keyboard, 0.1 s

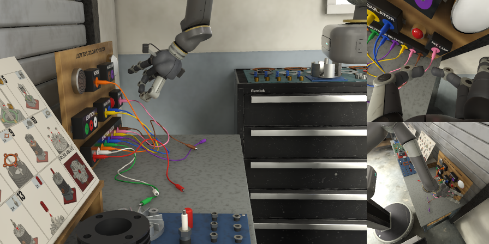R -147 237 1338, -67 73 13, -20 -34 92, 14, tips 0 -20 157, 30 121 160, 0 18 160, -30 121 160. Base. Camera 411, -1 24 97, 100 3 0

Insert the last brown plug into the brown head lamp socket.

> d10 s3 q8 index 0 1 -1
